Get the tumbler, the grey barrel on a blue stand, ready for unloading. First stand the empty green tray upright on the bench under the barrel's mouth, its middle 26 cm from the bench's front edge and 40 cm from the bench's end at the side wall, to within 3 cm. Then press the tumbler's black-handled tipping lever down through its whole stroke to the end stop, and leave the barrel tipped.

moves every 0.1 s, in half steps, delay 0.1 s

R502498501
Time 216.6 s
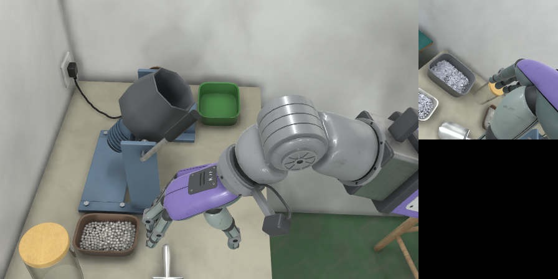C545 R493638336500600500400500504093t515490622i521603619m504605623r487605619l472601598e543600343

R504498517t500504500i500497501m500496500r500496500l500498501
R510500537500498497500t500507500i500494502m500493500r500493500l500495503
R518502565497496495500t500510500i500491503m500490500r500490500l500493504
R524502586496496492500t500511500i500490503m500489500r500490500l500494503
R530502601498494493500t500511500i500489502m500489500r500489500l501493503
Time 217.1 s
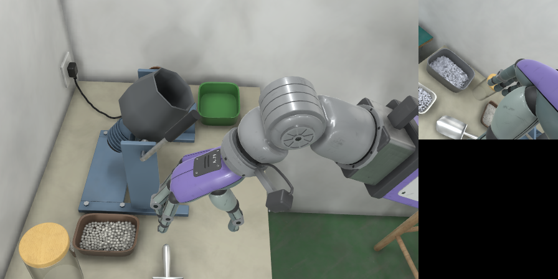C545 R496638348503600498400503502080t515500622i521595622m504595623r488595620l472595602e544600354

R532504608498494493500t500511500i500489501m500489500r500489500l501492503
R531506610498494493500t500510500i500489501m500489500r500489500l501491503
R532508608498494493500t500507500i500489500m500489500r500489500l500490503
R533510609500496494500t500506500i500495500m500495500r500494500l500490502
R535512608500496494500t500505500i500498500m500495500r500496500l500496501
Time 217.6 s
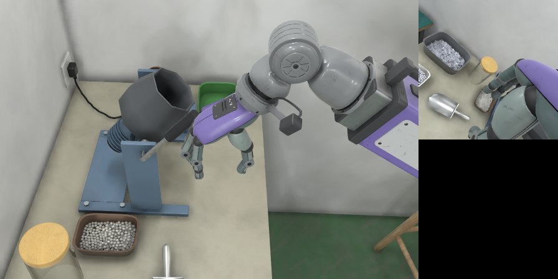C545 R505641377509600496400509496050t515514622i521578623m504579623r488579620l472581606e549601379

R534516605500496494500t500506500i500497500m500496500r500497500l500497501
R534520605501494496500t500499500i500496500m500497500l500498500
R533524606t501511497i500488499m500494499
R533526604501496498500t500499500i500499500m500499500l500499500
R531530602500496500500t500501500
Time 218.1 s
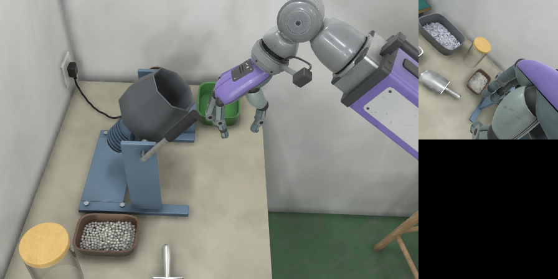C545 R513646402511599496401511492036t516521621i521571623m504574623r488576620l472577607e554604398

R531536600502496501500l501498501
R530540598502496504500m500501500l501498500
R527544598502496504500l500501500
R524546599503498505500l500501500
R522548597503498505500
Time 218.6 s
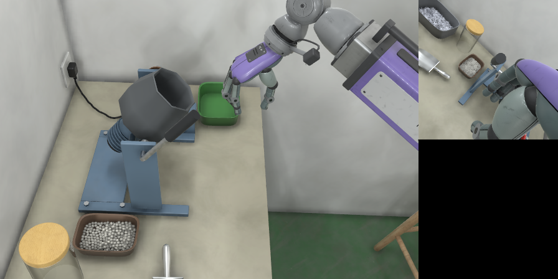C545 R522658432508600497401508488040t515520622i521575623m504575623r488576620l473577607e562614425

R519552595502498507500
R517554595502498507500
R516554592504496508500
R516556592504496508500
R514558593504498508500
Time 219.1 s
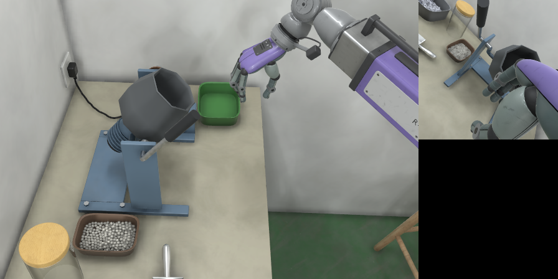C545 R526673457501600498401501484040t515520622i521575623m504575623r488576620l473577607e568627447

R511560593504498508500
R510560590504498508500
R510560590504498508500
R510560590504498508500
R510560590502498510500
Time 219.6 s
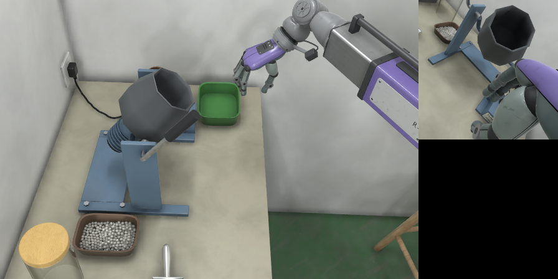C545 R529688480494600499402494482040t515520622i521575623m504575623r488576620l473577607e571640465

R509562589502498510500
R508564590502498510500
R506564589504498508500
R507562587504498508500
R506564586504498508500
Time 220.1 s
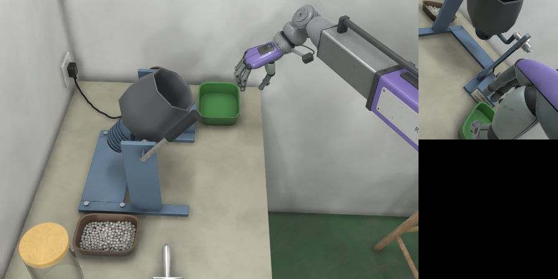C545 R531707507484599500403485479040t515520622i521575623m504575623r488576620l473577607e575660493

R504566585502498510500
R500568581502498510500
R495568574502498507500
R490562555502498504500
R487550531
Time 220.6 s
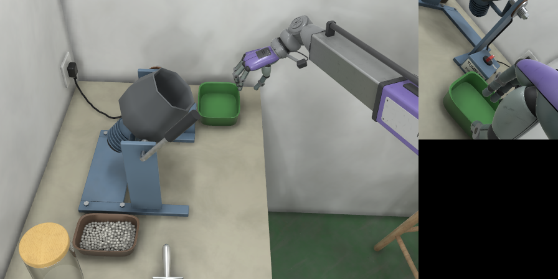C545 R530724527478597500405478477040t515520622i521575623m504575623r488576620l473577607e576675511

R488530514503500503500
hold
hold
hold
R500498497
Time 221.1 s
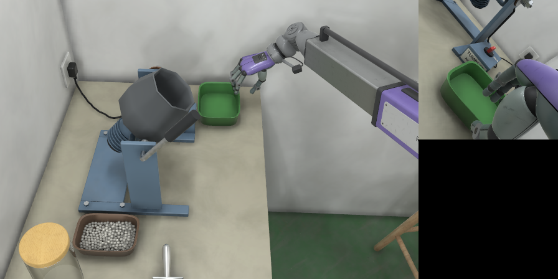C545 R528729530476597501405477477040t515520622i521575623m504575623r488576620l473577607e574682516

hold
R500496497
R500496497
hold
R500498497
hold
R500502497t500502500i500497500m500498500r500497500l500497500
R494518498t500505500i500494500m500495500r500494500l500495500
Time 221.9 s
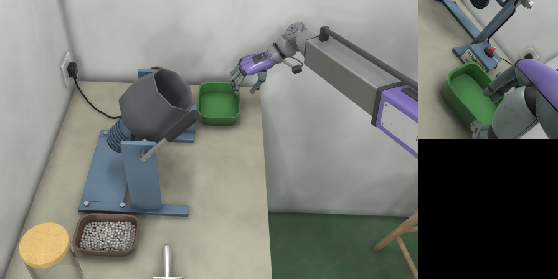C545 R528729529476597501405477477040t515520622i521575623m504575623r488576620l473577607e574682515

R490534497r500494500
R487544497t500505500i500494500m500495500r500494500l500495500
R487550497t500504500i500494500m500495500r500494500l500493500
R490544497t500504500i500494500m500495500r500494500l500493500
R494530498500500500500t500504500i500494499m500495500r500494500l500494500
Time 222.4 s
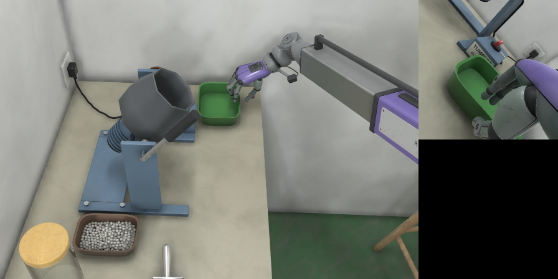C545 R525740529476597501405477477025t515526622i521566623m504567623r488567620l473568607e571692516

R497516497t500504500i500494499m500495500r500494500l500496500
Rt500504500m500495500r500494500
Rt500505500m500495500r500494500l500497500
Rt499505500i500498500m500495500r500494500
Rt499505500i500496499m500495500r500494500
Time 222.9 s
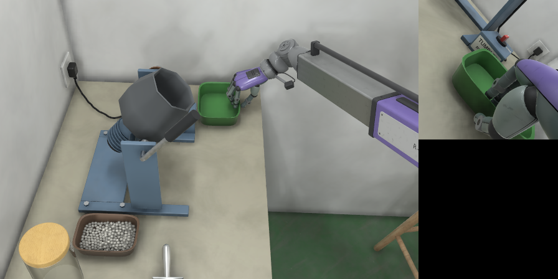C545 R525743529476597501405477477012t516532622i521559622m504560623r488557620l472562607e571694516

Rt500505500i500495499m500495500r500495500l500498500
Rt500505500m500495500l500498500
Rt500505500i500497499m500495500l500498500
Rt501507497i500497499m500499499r500498499l500497500
R501494498t502519491i499490497m500496498l500494499
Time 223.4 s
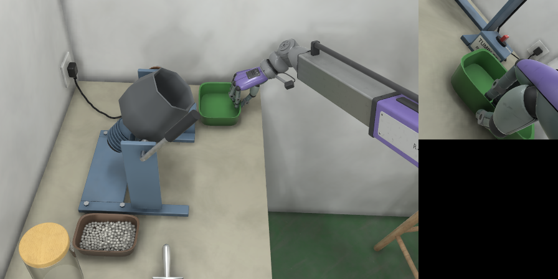C545 R525743529476597501405477477001t515538623i521555621m504552623r488552620l472559607e571694516

R503482500t504530483i499483493m501493495l500493499
R504470498t505530482i498481492m501491495r501495498
R504464498t505530482i499480491m501490494l500497500
R504466498t504530483m500490495
R504478498l500499500
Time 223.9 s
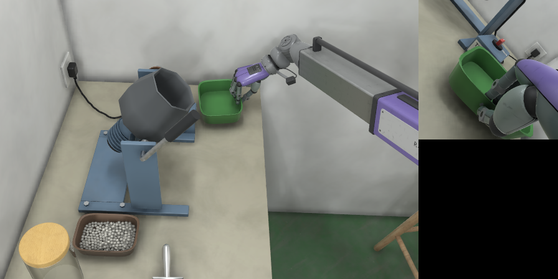C545 R525738529477597501405477477000t516541621i521554621m505552622r488550619l472551606e572688515

R501490498
hold
hold
R501498477
R502498452
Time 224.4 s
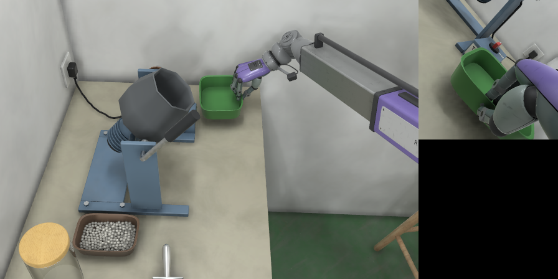C545 R526736529477597501405477477000t516541621i520554621m504551622r488549619l472551606e572687515

R501498428500502500500
R501496412
R500496398500502500500
R499498392499502502500
R496498390499502502500
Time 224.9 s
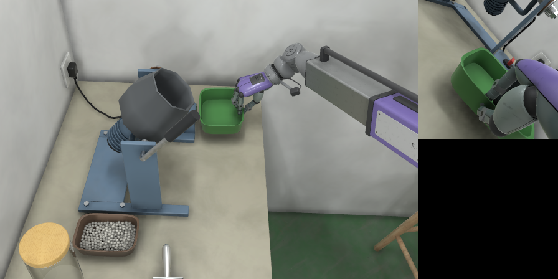C545 R526736509477597502405478478000t516541621i520554621m504551622r488549619l472551606e573687496

R489498392500502500500
R480498394500504500500
R466500398
R447500408
R431500421499502502500
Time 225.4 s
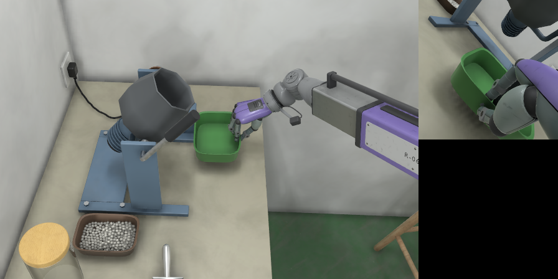C545 R521736481476597503404477481000t516541621i520554621m504551622r488549619l472551606e571686468

R419504434
R415506446
R418510457t503529483i499480491m501492496
R433514467
R453516478
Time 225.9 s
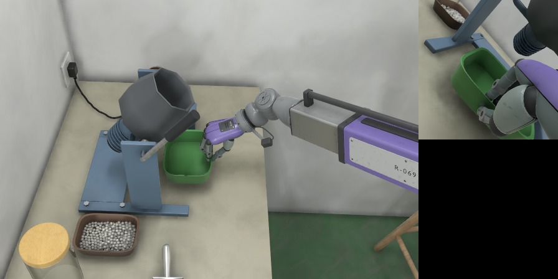C545 R500738464476597502404477482000t516541621i521554621m504551622r488549619l472551606e553687453

R466520487
R480520493
R490516497
R498508499
hold
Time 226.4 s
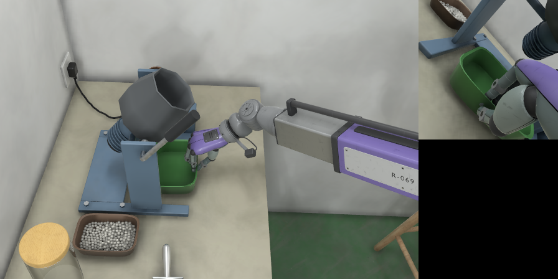C545 R492743461476597502404477482000t516541621i522554621m505552622r488549619l472551606e546692451

hold
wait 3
R502498501
hold
hold
hold
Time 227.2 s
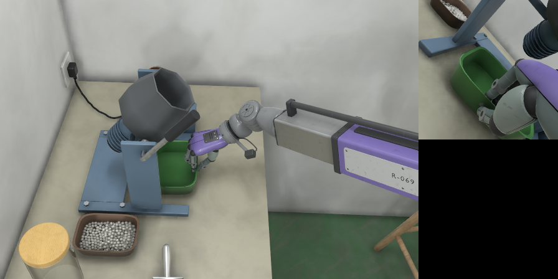C545 R492743461476597502404477482000t516541621i522554621m505552622r488549619l472551606e546693451

R500500500t501515493i499490496m500496498r500498499
Rt499500500i500499500m500501500r500501500
Rt500499500i500501500l500501500
Rm500501500r500501500
Rt500500499i500501500m500501500r500501500l500502500
R503496500t500500499r500502500l500502500
R504484498t500496500i500505501m500505500r500505500l500505501
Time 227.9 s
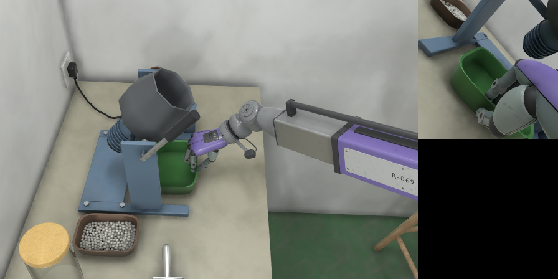C545 R492744461476597502404477482002t516538621i522556621m505554622r488551619l472552607e546693451

R508466499t499491500i500509501m500509500r500509500l500508501
R519442496500502500500t499488501i499511501m499511500r500513501l500516501
R533426491501504498500t500488500i499511500m499512500r500515500l500515501
R550416484500506497500t500489501i500510500m499513500r500515500l499515500
R561414478498508493500i500507500r500511500l501510499
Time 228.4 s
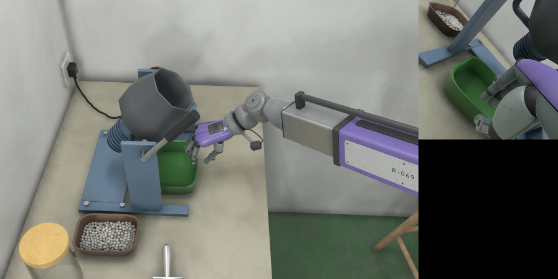C545 R496732460476597503404477483024t515527622i521568623m504565623r488565620l472567608e550683449

R560410472496508492500
R553406471498508490500
R543400471498508490500i500501500l500501500
R531396469499508489500
R516394469500506487500
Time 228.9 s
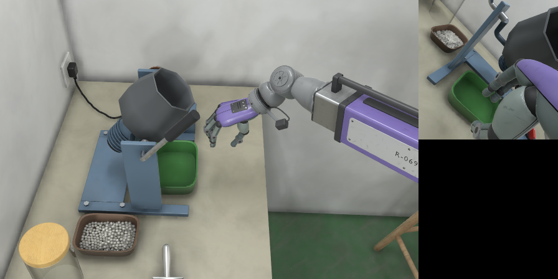C545 R511705452484599503402484492040t515520622i521575623m504575623r488576620l473577607e563655437

R503392471499506486500
R489392473499506486500
R478392471497506485500
R466396469497504485500
R458398470499504483500
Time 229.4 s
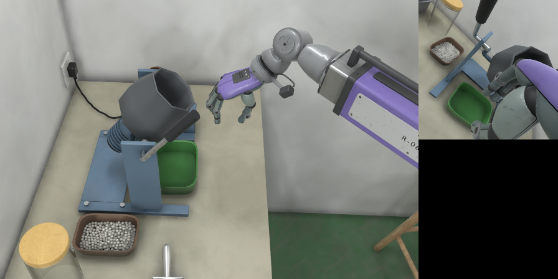C545 R510676444497600503400497498040t515520622i521575623m504575623r488576620l472577607e556629430

R452400467499504483500
R447404463497504482500
R444412455497504482500
R439422446498504480500
R439446433498504477500
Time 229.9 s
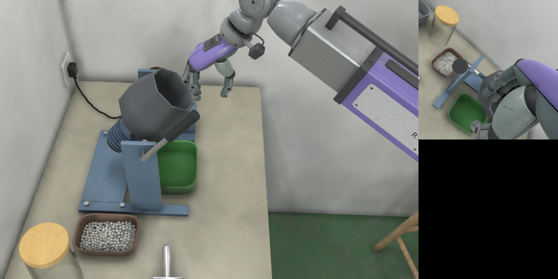C545 R499653435513599501401512501040t515520622i521575623m504575623r488576620l472577607e539609425

R444470427498504477500
R456490437497502482500
R472502453498500487500
R487504476
R496500492
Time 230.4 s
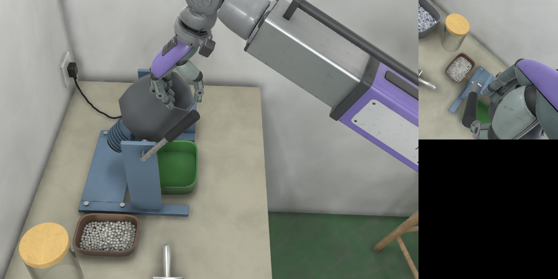C545 R485646418531595499405531503040t515520622i521575623m504575623r488576620l472577607e518599412

hold
hold
Rt504502500i500504500m500501500
Rt529516498i501520498m500513502r499505500l500501500
Rt548537487i503540490m500537499r499516500l497510498
Rt548555470i505552477m500554489r497544490l493523492
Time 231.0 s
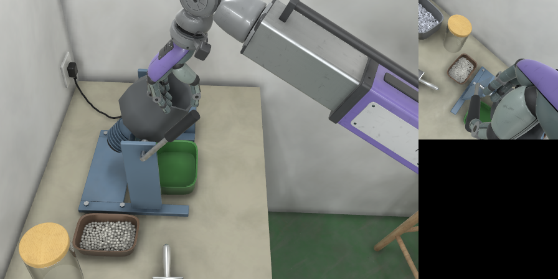C545 R485646418531595499405531503042t523523623i521581623m504578623r488577620l472577607e518599412

Rt521564458i504542475m500556478r496555478l490533483
Rt493554460i503525481m500535481r496545476l491532477
Rt483531478
Rt488511494i500497503m501502497
Rt497497506i498463521m501479514r500494505l500502498
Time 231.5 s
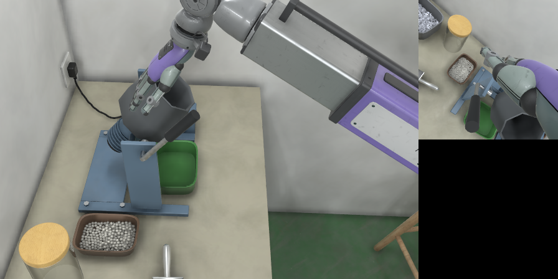C545 R485646418530595499405530503025t561601575i526637596m504643604r483637597l461617586e518599412

Rt499483516i495417511m501429518r502458522l502482514
Rt490472522i494405477m501397487r506410509l510441518
Rt478469519i495433463m501411458r508400471l517418494
Rt480477514m501452452r507430451l517431468
Rt487489505i499494488l513466467
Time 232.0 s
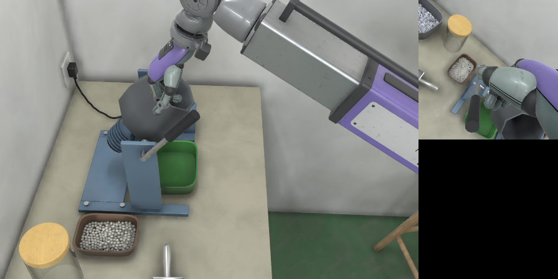C545 R485646418531595499405531503000t547578597i520538591m505543602r488554609l468564602e518599412

Rt496496501i499497492l507491479
Rt499498500i500499493r500499497
R500510500m500500499r500500499l501499496
R500530500t499499500i500500498l501500497
R502550501t500499500l502500498
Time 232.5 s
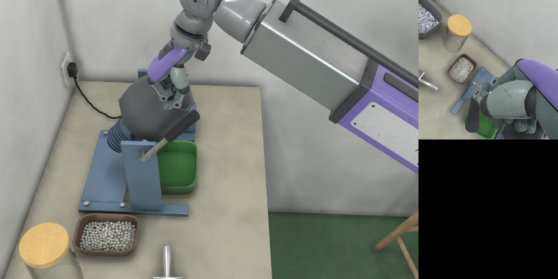C545 R485648418530595499405530503000t535566602i519532574m506529574r491526569l480529566e518602412

R502562501
R507562501500502500500t499500500
R517546499t499500499l501500500
R527532499
R534526500
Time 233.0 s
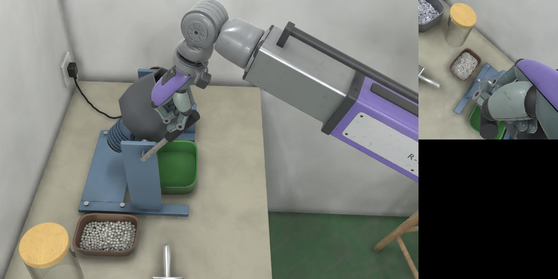C545 R486662418531595499405531504000t536565602i519532575m506529574r492526569l481529564e520612412

R543530499
R554542498i500501500
R562556498m500499507
R562566498t499499500m500499507
R555576500m500500505
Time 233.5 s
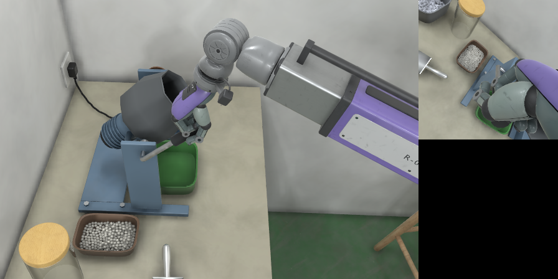C545 R498672417530595499405530504000t536565601i518532575m506529573r492526569l481528564e533623410

R550584500m500500503
R540588499
R531594500t499500500
R523594501
R513596500
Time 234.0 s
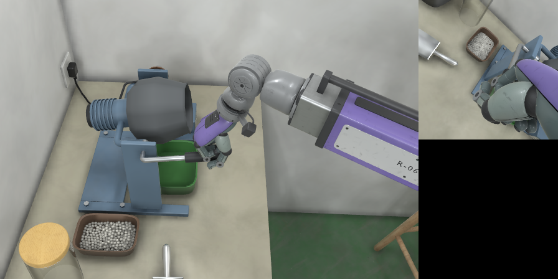C545 R507692417529596499404529504000t535565601i518532575m506528577r492526569l481528564e541640409

R503596500498500499500
R493596502499500502500
R482592503499500504500m499502502
R472590502499500504500m500503502
R465582502499500504500i500500499m500504504
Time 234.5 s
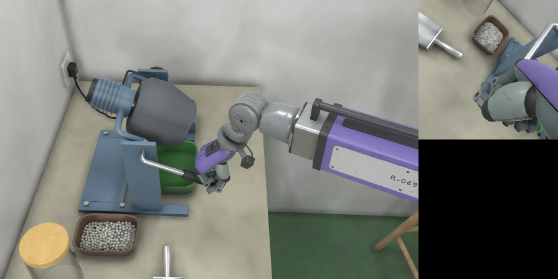C545 R505711417526597500403526504000t535565601i518532575m505526573r492526569l481528564e541655409

R459574502499500504500m500505504
R461560503499500504500m500505505
R466548503499500504500m500505506
R472538502499500502500m500505507
R475530502499500502500m500505508
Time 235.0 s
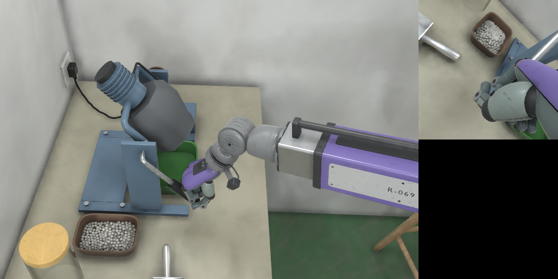C545 R496726417519598500402519504000t535565601i518532575m505527570r492526569l481528564e536668409

R479524503m500504507
R483520501t499500501i501499499m500505508
R486516501
hold
R490514502498498496500m501507511
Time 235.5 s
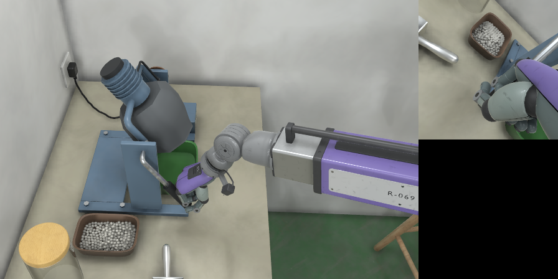C545 R493730418515599500401515505000t535565601i518532575m505527570r492526569l481528564e534671409

hold
Rm500507512
Rm500508512
R497506503499500492500t499500499m499508513
R510494501499500489500m500509513
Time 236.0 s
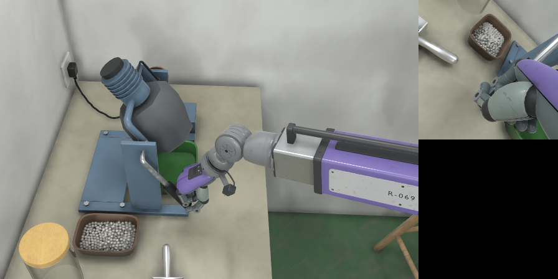C545 R493730418514599500401514504000t535564602i518532575m506527571r492526569l481528564e534671409

R526476501497500485500i501500500
R541454501497500485500m500506507
R557440501499498483500m500498497
R565432500499498483500m500494492
R562432500499500483500m500494491
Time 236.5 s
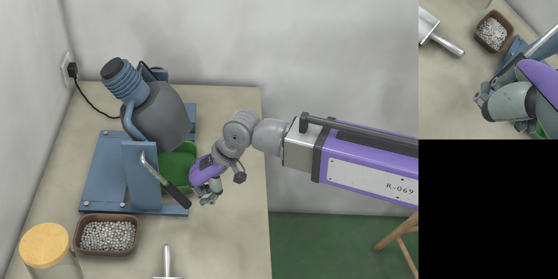C545 R504719417525597499403525504000t535564600i519532575m506534581r492526569l481528564e539663409

R557436501499500483500m500497495
R548448502500500484500
R538460501499500489500i500501500m500499499
R523476501499500492500
hold
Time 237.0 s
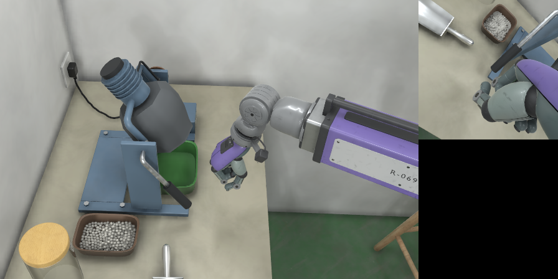C545 R517706417536593499407536504000t535564600i519532575m506529574r492526569l481528564e546649409

hold
hold
R503498500
hold
hold
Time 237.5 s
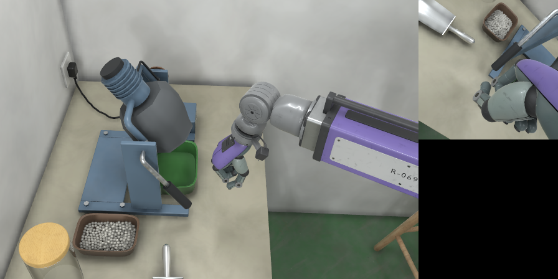C545 R517705417537593499407537504000t535565600i518533575m506529574r492526569l481528564e546648409

hold
Rt499498501i500500504m500500501
Rt498486510i501507525m500501511r500500504l501500501
Rt494464519i504533545m499523537r499506527l500503514
Rt485441520i504561541m499552546r496540551l495522535
Rt483445512i504559521m498570535r496565547l490553538
Rt487458502i499542501m499555514r497571523l492567520
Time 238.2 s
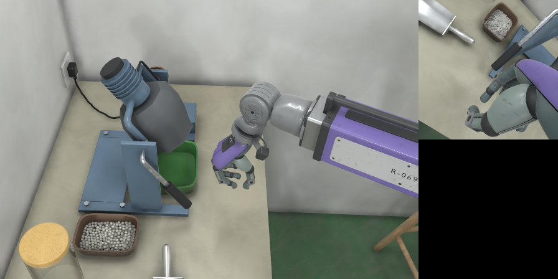C545 R517705417537593499407537504031t526522622i523574622m505561617r489545609l478538590e546648409

Rt492478498i498519496l495549502
Rm500511499r500521496l500523494
Rl500509495
Rt499499501i500501500l500505497
Rl500502499
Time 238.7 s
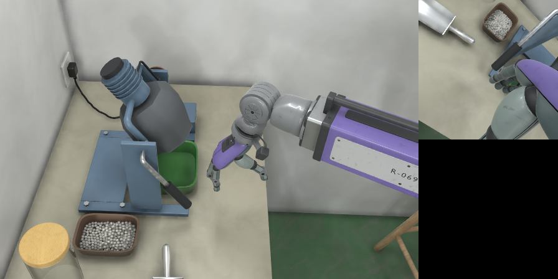C545 R517705417537593499407537504093t515490621i521603619m504604623r487605620l472599599e546648409

hold
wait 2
Rl500501500
hold
Rl500502499
hold
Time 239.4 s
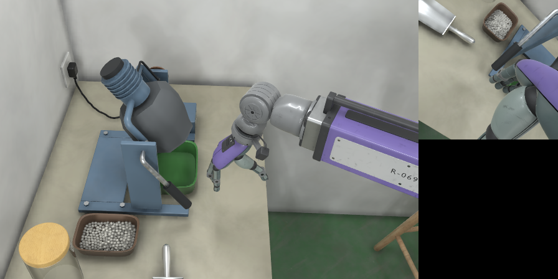C545 R517705417537593499407537504093t514490622i521604619m504605623r487605620l472601599e546648409

hold
hold
hold
hold
hold
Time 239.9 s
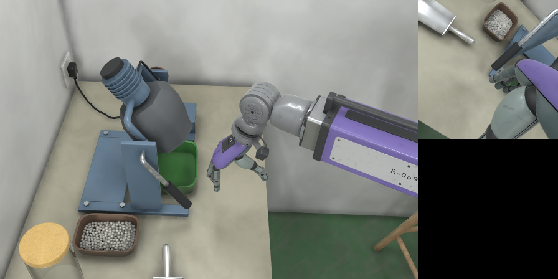C545 R517705417537593499407537504093t514490622i521604619m504605623r487605620l472602598e546648409

done
